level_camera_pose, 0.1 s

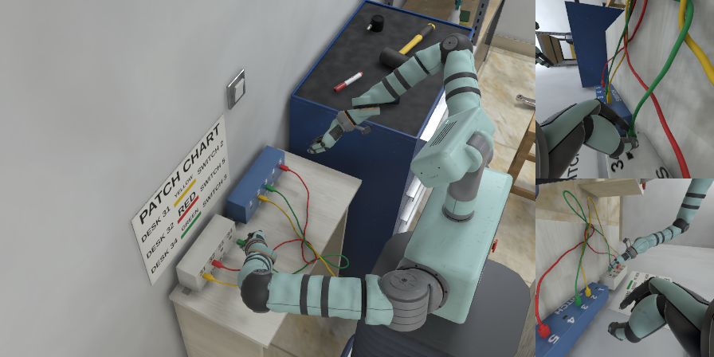R 121 1279 1233, -66 68 31, -44 -2 -90, 16, tips 12 20 104, 13 59 105, 5 37 62. L -89 1456 999, -62 70 35, -49 0 -87, 3, tips 13 -29 105, 14 -51 106, 5 -38 52. Camera 2310, -1 76 65, 100 1 0
R530820558434568531456498410016t500500500i500500500m500500500 L478864500438570535451500413003t500500500i500500500m500500500

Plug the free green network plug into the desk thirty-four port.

R530820558434568531456499410016t500499500 L477864500438570535452501413000t502486495i501515495
